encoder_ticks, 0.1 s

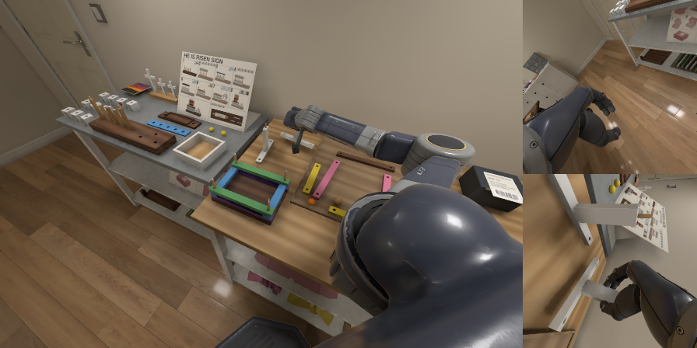R joints 74 85 -96 77 39 -38 -7, 592 -574 93, 23 -74 -63, 95 31 -2, 24, tips 15 26 124, 24 65 126, 7 65 125, -10 42 56, -22 41 51. L joints 87 56 -49 118 58 -102 12, 385 410 144, 0 0 -100, -99 -17 0, 32, tips 15 -23 124, 23 -70 125, 7 -70 125, -10 -40 66, -22 -39 59. Torso joints 502. Base. Head -34 46. Camera 99 -45 544, 57 -39 -72, -56 -83 0
2893,3010,951,2925,2493,1620,1970,24,15,26,124,24,65,126,7,65,125,-10,42,56,-22,41,51,3041,2688,1487,3388,2710,891,2190,32,15,-23,124,23,-70,125,7,-70,125,-10,-40,66,-22,-39,59,502,0,0,2048,1657,2572

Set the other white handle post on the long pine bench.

2888,2916,962,2922,2186,1642,2054,9,18,49,117,22,52,122,6,55,121,-11,43,56,-21,41,51,3041,2688,1488,3388,2710,891,2190,32,15,-23,124,23,-70,125,6,-71,125,-10,-40,66,-21,-39,58,502,0,0,2048,1657,2572
